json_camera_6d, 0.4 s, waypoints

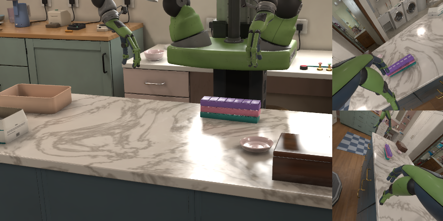R -150 -183 1862, 3 95 31, 64 22 -74, 65, tips 19 27 147, 23 107 144, 6 107 144. L 296 -168 1662, 3 95 32, 38 -30 87, 88, tips 15 10 143, 23 -92 144, 6 -92 144. Camera 540, -3 -95 -31
{"right": {"position": [-0.150, -0.183, 1.862], "rotation": [0.768, -0.225, 0.600, 0.640, 0.218, -0.737], "gripper": 0.065, "thumb": [0.019, 0.027, 0.147], "index": [0.023, 0.107, 0.144], "middle": [0.006, 0.107, 0.144]}, "left": {"position": [0.296, -0.168, 1.662], "rotation": [-0.923, -0.094, 0.373, 0.383, -0.303, 0.873], "gripper": 0.088, "thumb": [0.015, 0.010, 0.143], "index": [0.023, -0.092, 0.144], "middle": [0.006, -0.092, 0.144]}}

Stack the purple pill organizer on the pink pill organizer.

{"done": true}
